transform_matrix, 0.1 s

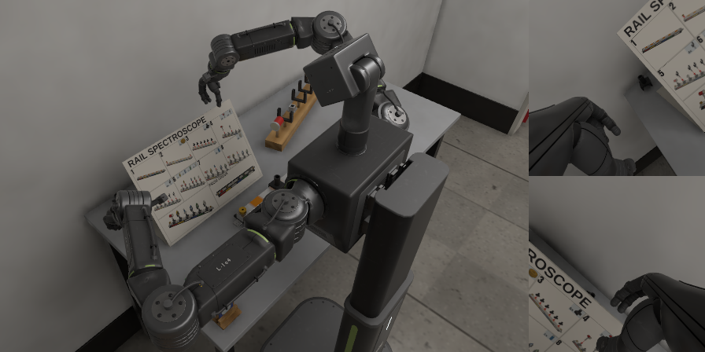R 573 -51 311, -20 0 -98, 98 -2 -20, 40, tips 13 13 104, 20 66 105, 5 66 105, -9 34 55, -18 33 50. L 440 392 210, 0 0 -100, -100 0 0, 21, tips 12 -16 104, 13 -62 105, 5 -37 63, -8 -34 55, -18 -32 50. Base. Camera -297 689 1113, 47 -53 -71, -75 -66 -1
right matrix: 0.020 0.980 -0.196 0.573 1.000 -0.020 0.001 -0.051 -0.003 -0.196 -0.981 0.311; gripper: 0.040; thumb: 0.013 0.013 0.104; index: 0.020 0.066 0.105; middle: 0.005 0.066 0.105; ring: -0.009 0.034 0.055; little: -0.018 0.033 0.050
left matrix: 0.001 -1.000 0.002 0.440 -1.000 -0.001 0.004 0.392 -0.004 -0.002 -1.000 0.210; gripper: 0.021; thumb: 0.012 -0.016 0.104; index: 0.013 -0.062 0.105; middle: 0.005 -0.037 0.063; ring: -0.008 -0.034 0.055; little: -0.018 -0.032 0.050
base: 0.000 0.000 0.000

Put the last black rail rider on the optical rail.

right matrix: 0.029 0.974 -0.227 0.599 1.000 -0.028 0.009 0.015 0.003 -0.227 -0.974 0.310; ring: -0.009 0.033 0.055; little: -0.018 0.032 0.051
left matrix: 0.001 -1.000 0.003 0.440 -1.000 -0.001 0.004 0.392 -0.004 -0.003 -1.000 0.210
